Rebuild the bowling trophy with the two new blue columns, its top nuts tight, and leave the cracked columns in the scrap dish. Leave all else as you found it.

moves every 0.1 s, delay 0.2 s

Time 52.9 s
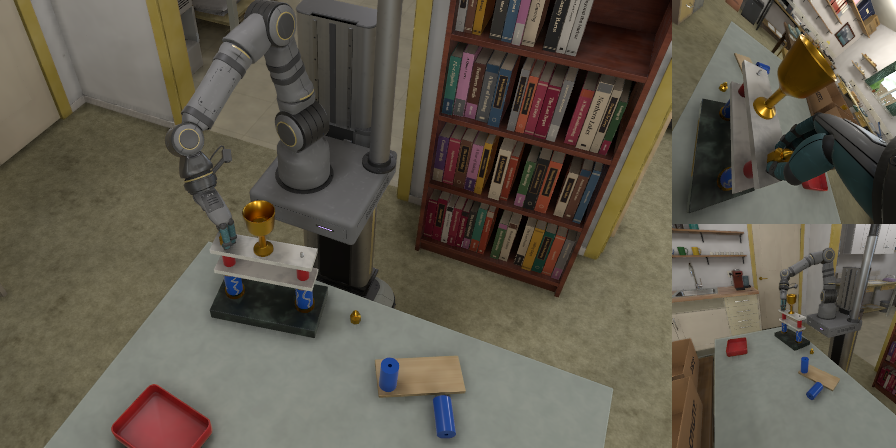C547 R445736467500600500555500417016t514525604i517554605m504554605e468662549

R499500500500454500500t501522492i499489496m501492497
R499500500500454500500t501523491e456526478
R499500499501458500500
R500500499501470500500
R500500499
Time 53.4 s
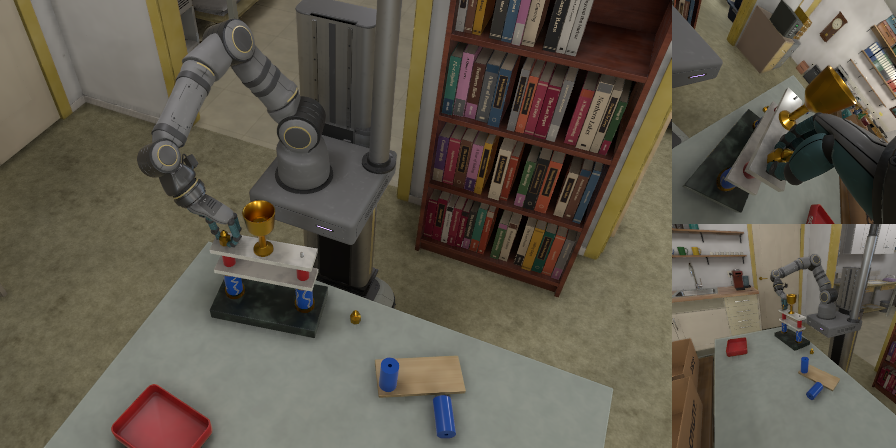C547 R445736467500600500595499467016t513525604i518553605m504554606e446671545

hold
hold
R500500500499502501500t500520493i500490496m500493497
R500500500499503501500t500509498i500495499m500497499
R500500499500504500500t500499500i500501500m500501500
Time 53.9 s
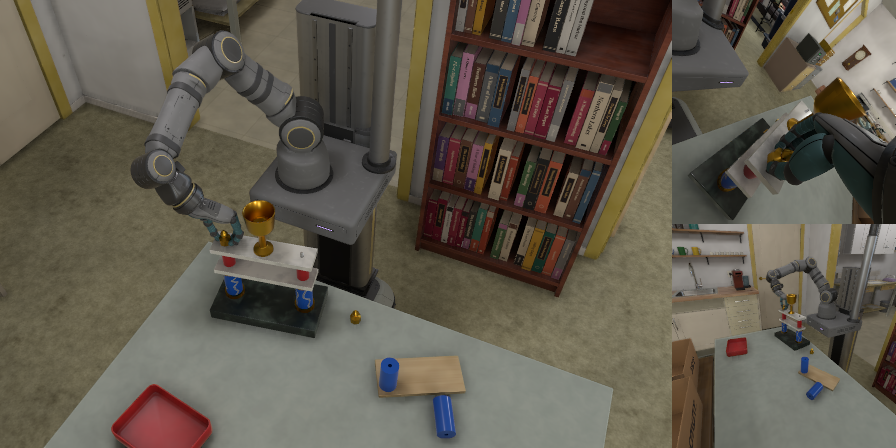C547 R445736467501600501599500487016t514525604i518553605m504554606e441675540

R500500499500506500500t500499500
R500500499500515500500t500499500i500502500m500502500
R500500500500526500500t500499500i500502500m500502500
R500500500500537500500t500497500i500504500m500504500e531478520
R500499500500544500500t500490499i500510500m500509499
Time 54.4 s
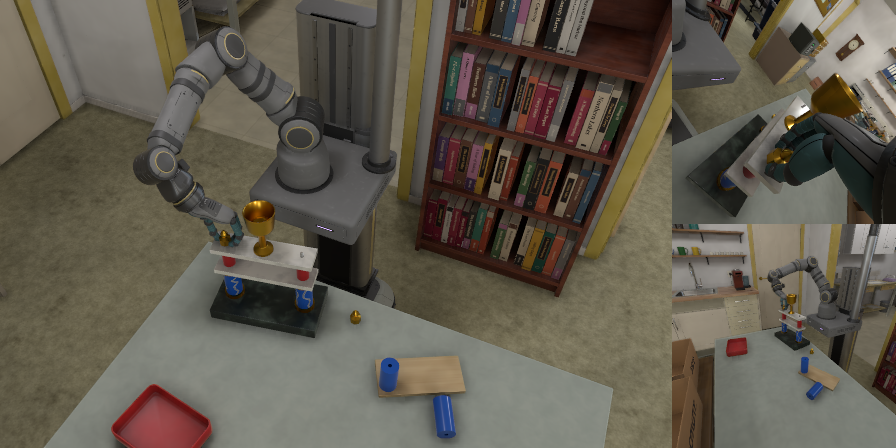C547 R445736467500600500597500475021t513522605i518556605m504556606e442674542

R500499499500545500500t500486500i500515501m500514500
R500499499500543500500t499486500i500514501m500514500
R499501499500540500500i500508500e550484506
R499502500500537500500
R498502499501531498500
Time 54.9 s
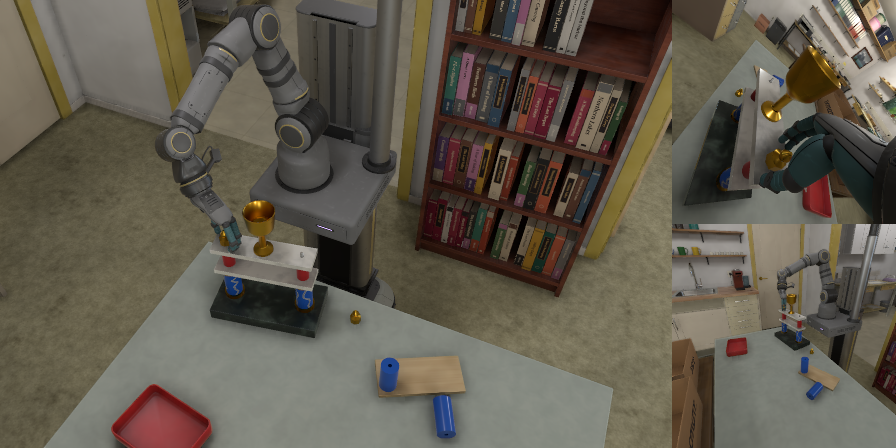C547 R445736467500600500562500422050t513508605i518571606m503571606e460664549

R495500497502523494500i500501500
R494500494503515490500
R493500493503512488500
R493499493503510488500
R493498493502510489500e540504444
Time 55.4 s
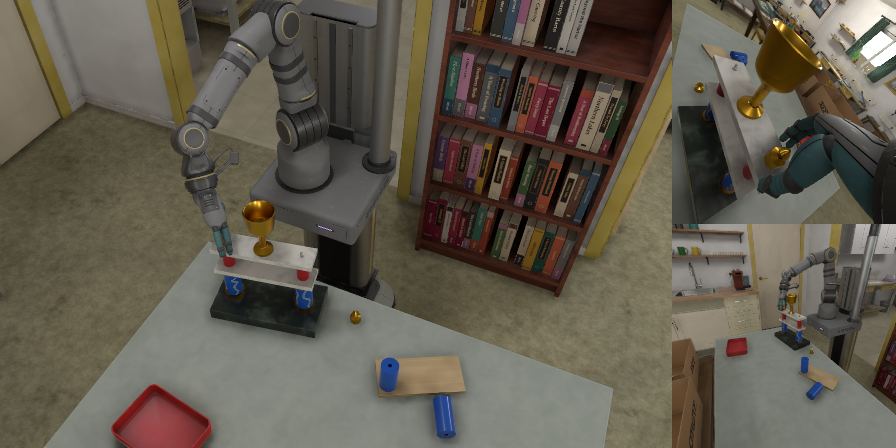C547 R444737466508600503527500404055t512505605i518573606m503573605e471661550

R494499493501508491500e529506455
hold
hold
hold
hold
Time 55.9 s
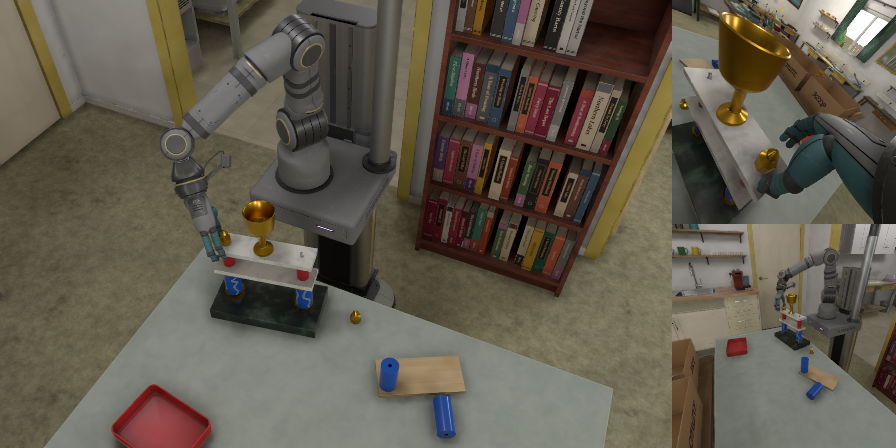C547 R443736463522598503515500401056t512505605i518573606m503573605e483662531

R495499490500501500500
R492499480
R495500472
R502501471
R514501477
R523500486
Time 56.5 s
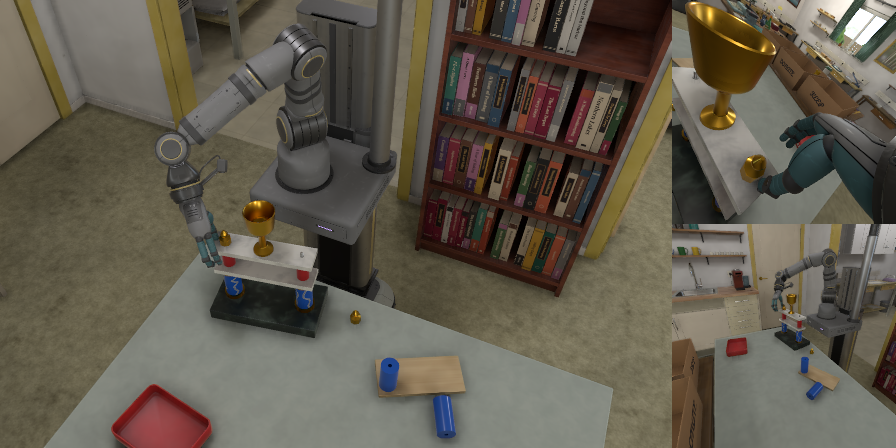C547 R441736458522597503514500401056t512505605i518573606m503573605e484665524

R526499500e506492521
R522499513
R511499522
R500500524
R491501521
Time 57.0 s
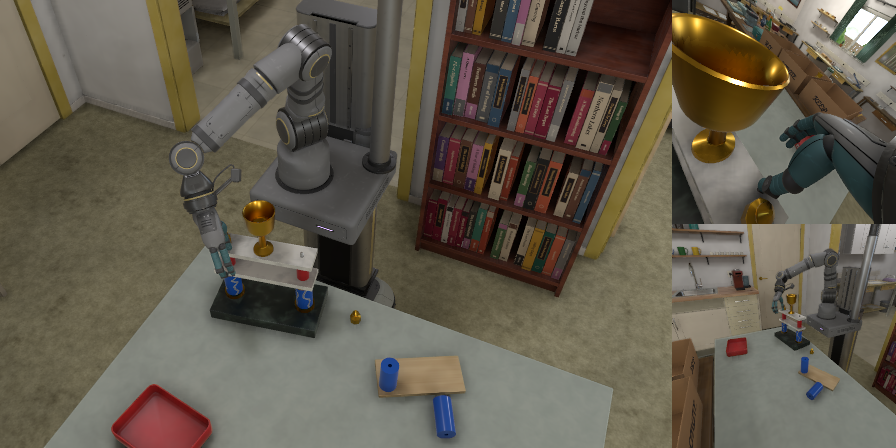C547 R449736453522598503514500401056t512505605i518573606m503573605e486664527

R485501516
R482500508
R480499501
R480499492t496501500
R482500485
